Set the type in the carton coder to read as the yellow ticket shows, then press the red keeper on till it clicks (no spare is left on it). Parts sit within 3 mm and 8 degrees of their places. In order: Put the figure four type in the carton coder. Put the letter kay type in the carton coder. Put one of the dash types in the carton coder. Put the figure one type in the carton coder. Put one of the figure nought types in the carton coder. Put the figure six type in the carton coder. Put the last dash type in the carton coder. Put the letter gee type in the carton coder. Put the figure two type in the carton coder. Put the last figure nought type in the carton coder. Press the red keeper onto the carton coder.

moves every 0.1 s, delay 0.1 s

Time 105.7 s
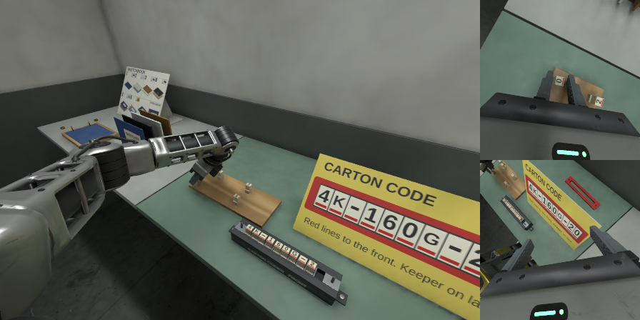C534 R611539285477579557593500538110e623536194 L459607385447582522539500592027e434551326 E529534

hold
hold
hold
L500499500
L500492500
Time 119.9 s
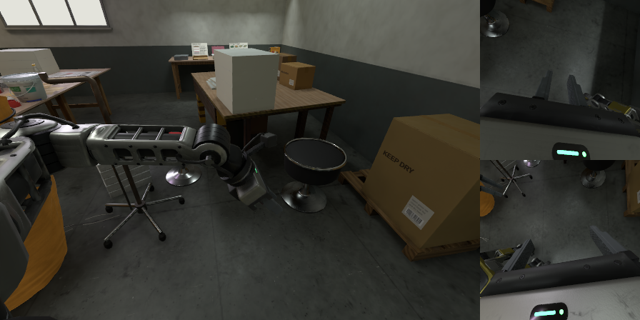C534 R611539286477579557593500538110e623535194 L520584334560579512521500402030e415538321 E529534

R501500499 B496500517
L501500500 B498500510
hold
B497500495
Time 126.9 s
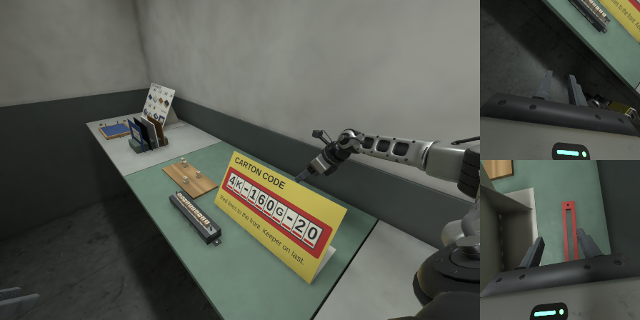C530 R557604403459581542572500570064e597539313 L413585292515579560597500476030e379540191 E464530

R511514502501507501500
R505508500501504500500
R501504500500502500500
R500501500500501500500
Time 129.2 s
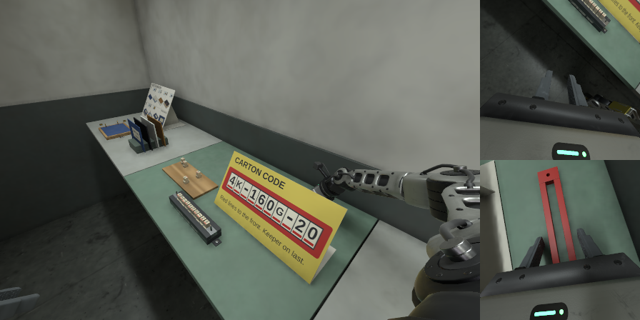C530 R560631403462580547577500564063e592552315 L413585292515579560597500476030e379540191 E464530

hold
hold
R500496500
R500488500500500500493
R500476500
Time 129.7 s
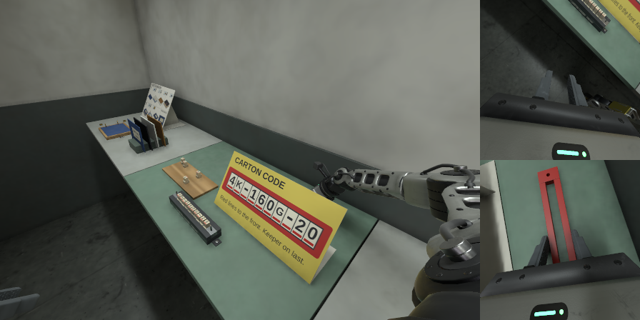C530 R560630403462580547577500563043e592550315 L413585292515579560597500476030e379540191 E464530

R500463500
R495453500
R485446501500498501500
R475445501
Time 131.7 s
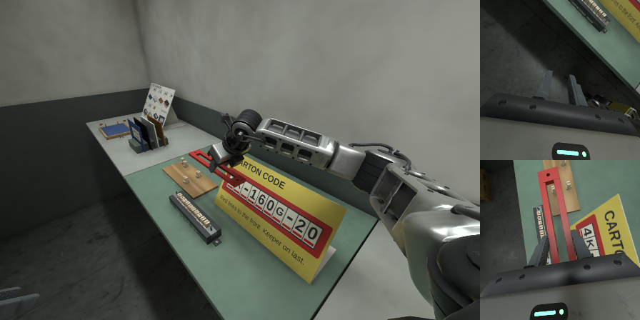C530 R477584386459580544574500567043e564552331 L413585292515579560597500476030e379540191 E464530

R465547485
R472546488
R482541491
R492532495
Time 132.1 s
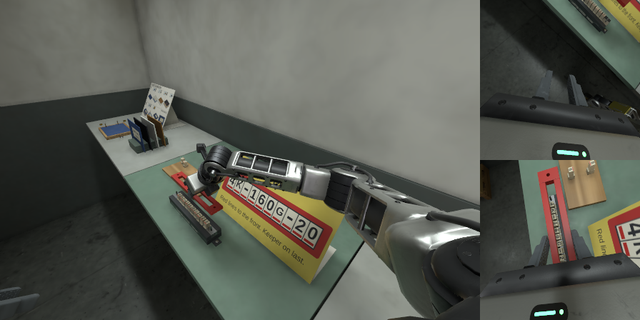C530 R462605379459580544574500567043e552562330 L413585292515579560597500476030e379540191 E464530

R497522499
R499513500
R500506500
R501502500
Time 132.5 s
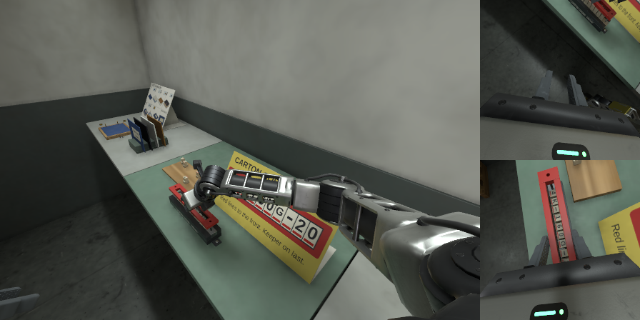C530 R459615378459580544574500568043e549567329 L413585292515579560597500476030e379540191 E464530

hold
hold
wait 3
R500501500
R499502500
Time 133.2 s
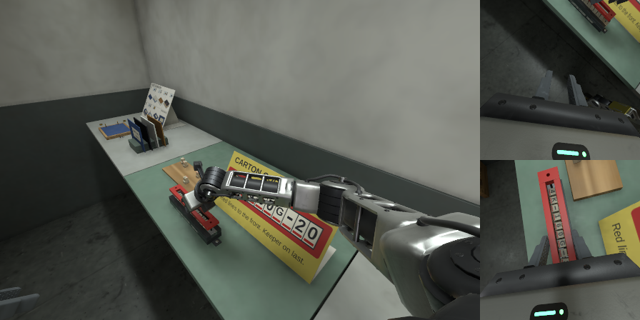C530 R459616378459580544574500568043e549567328 L413585292515579560597500476030e379540191 E464530

R498504500
R499505500
R500505499
R500505499
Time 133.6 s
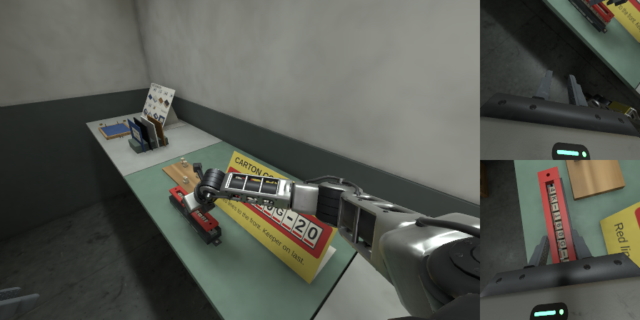C530 R459618378459580544574500568043e549568328 L413585292515579560597500476030e379540191 E464530

R500506500
R500506500
R500505500
R500505500
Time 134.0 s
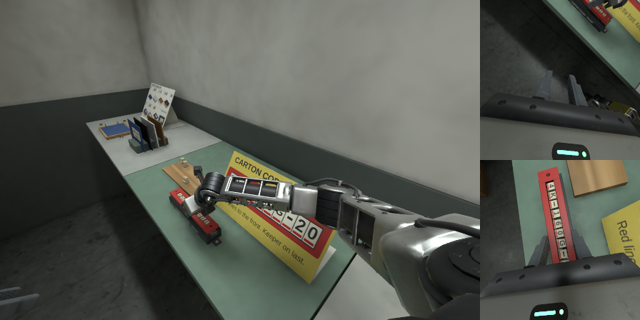C530 R459620378459580544574500568043e549569328 L413585292515579560597500476030e379540191 E464530

R500505500
R500504500
R500502500
hold
hold
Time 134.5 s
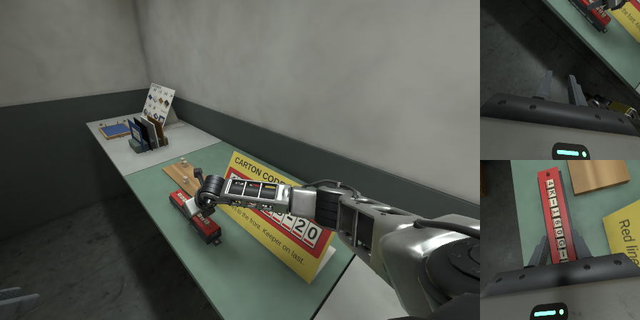C530 R459622378459580545574500568043e548569327 L413585292515579560597500476030e379540191 E464530

R500504500500500500490
R500506500
R500509500
R500512500
R500515500
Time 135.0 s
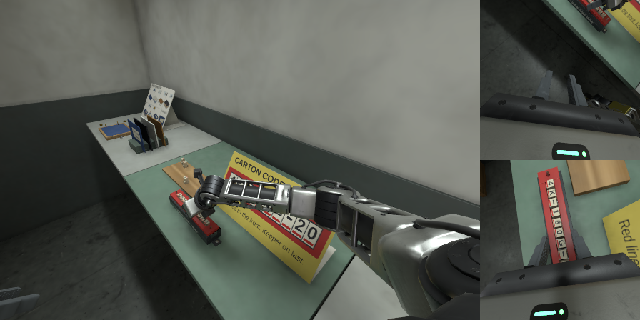C530 R459622378459579545574500568043e548569328 L413585292515579560597500476030e379540192 E464530

R501518500
hold
R500517500
R500512500
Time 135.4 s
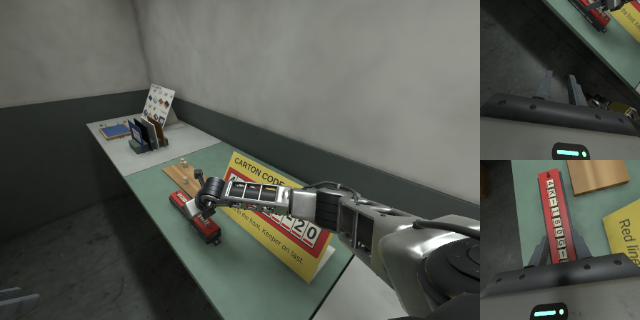C530 R459623379458578546574500568043e548570328 L412585292515579560597500476030e379540192 E464530

R500507500
R500503500
R500500500
R500499500
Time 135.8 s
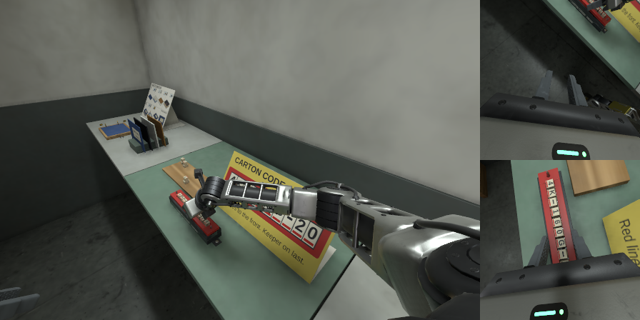C530 R459622378459579545574500568043e548570327 L413585292515579560597500476030e379540191 E464530

hold
hold
hold
R500499500499500500540
R500499500499500500540
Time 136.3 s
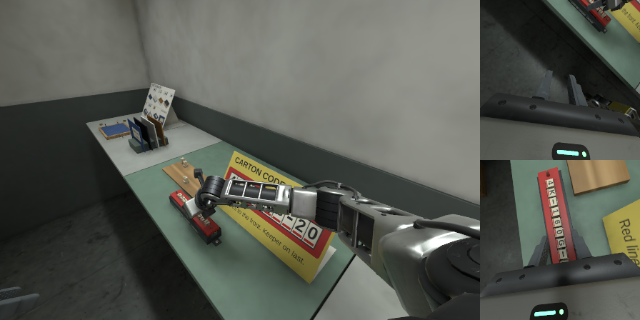C530 R459622378459579545574500568043e548570327 L413585292515579560597500476030e379540191 E464530

R500500500499500499540
R500501500500500499527
hold
hold
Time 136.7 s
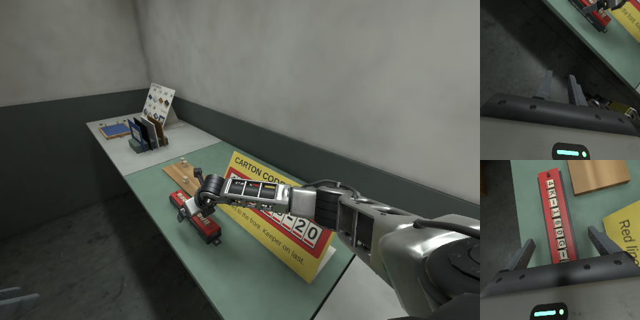C530 R459622378459580545574500568110e548569327 L413585292515579560597500476030e379540191 E464530

R501499500
R500494500
R501487499e503492504
R504480495
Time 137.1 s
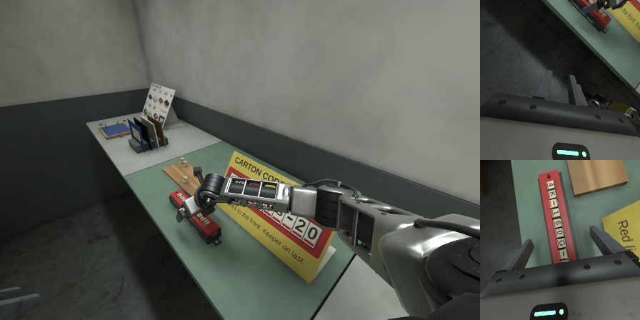C530 R459620378460580545574500568110e548569327 L413585292515579560597500476030e379540191 E464530

R509475489
R517472480
R523472472
R526473468
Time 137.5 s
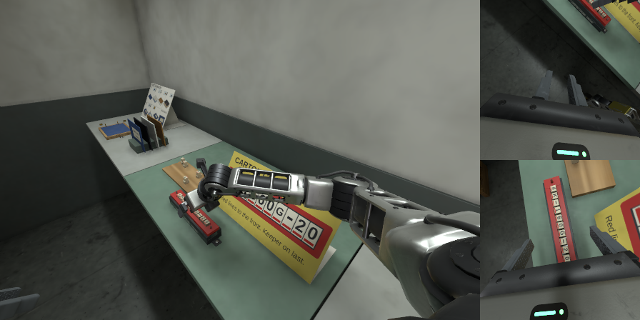C530 R465609371459580545574500568110e555565329 L413585292515579560597500476030e379540191 E464530

R526474469
R522478474499500500500
R517483479
R512488486
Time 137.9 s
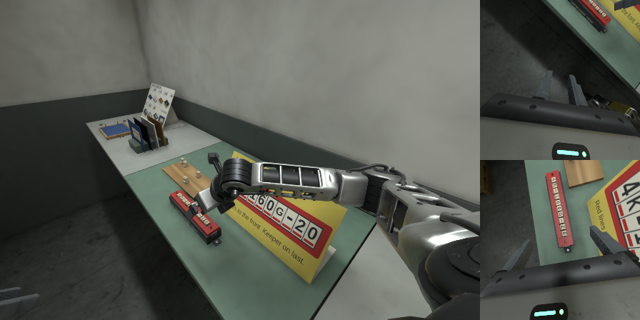C530 R475598359459580545574500568110e568559327 L413585292515579560597500476030e379540191 E464530

R508492491
R504496495
R501498497
hold
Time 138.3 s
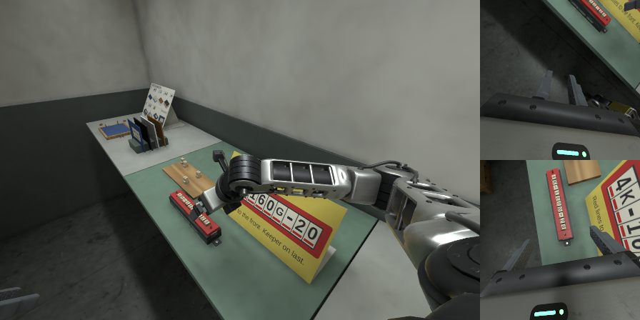C530 R478595355459580544574500568110e573557326 L413585292515579560597500476030e379540191 E464530

hold
hold
hold
hold
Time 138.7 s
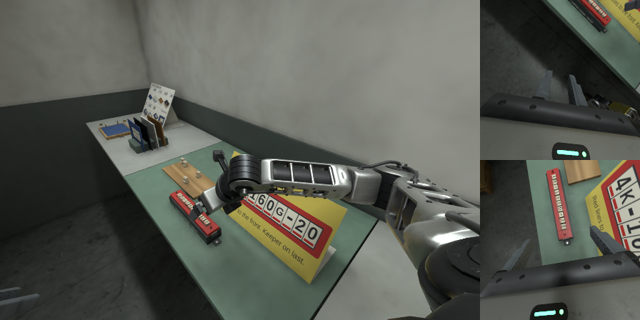C530 R478595355459580544574500568110e572557326 L413585292515579560597500476030e379540191 E464530

hold
hold
hold
hold
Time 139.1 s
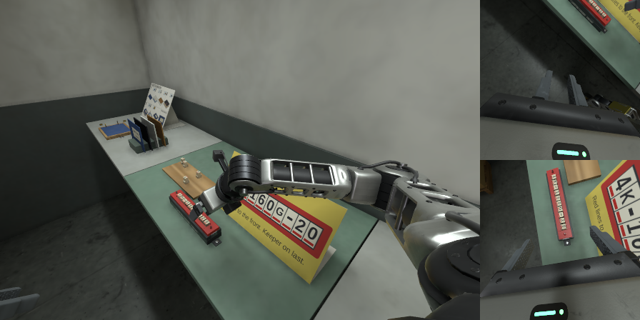C530 R478595355459580544574500568110e572557326 L413585292515579560597500476030e379540191 E464530

done
